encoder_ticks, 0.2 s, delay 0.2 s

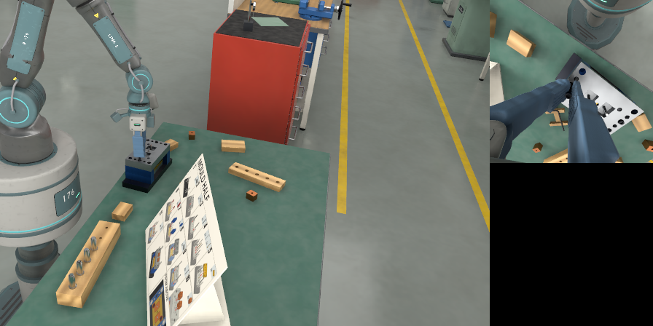R joints -20 11 138 -12 32 13, 367 93 116, 4 -10 -99, -30 95 -11, 5. Torso joints 195. Base. Camera 906 -1093 924, -14 83 -53, 97 23 11
1821,2172,3613,1908,2410,2195,5,195,0,0,2048

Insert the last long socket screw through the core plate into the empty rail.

1820,2182,3617,1903,2397,2202,0,195,0,0,2048
